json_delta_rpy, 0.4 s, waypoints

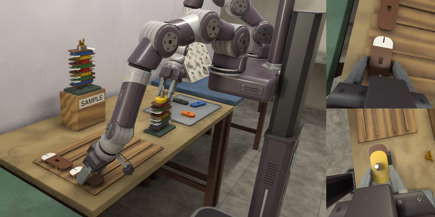R 354 106 944, -1 50 -87, 100 1 -1, 41. L 313 601 808, 53 0 -85, 0 -100 0, 65. Base. Camera -276 1169 1347, 48 -80 -35, -84 -53 7

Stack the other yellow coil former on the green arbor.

{"right": {"position": {"x": -0.8, "y": 0.2, "z": 0.2}, "rotation": {"roll": 0.0, "pitch": 0.1, "yaw": 0.0}, "grip": 0.60}, "left": {"position": {"x": -0.1, "y": 0.3, "z": 0.3}, "rotation": {"roll": 0.2, "pitch": 0.1, "yaw": 0.0}, "grip": 0.26}, "base": {"forward": 0.1, "left": -0.4, "turn_left": 0.0}}
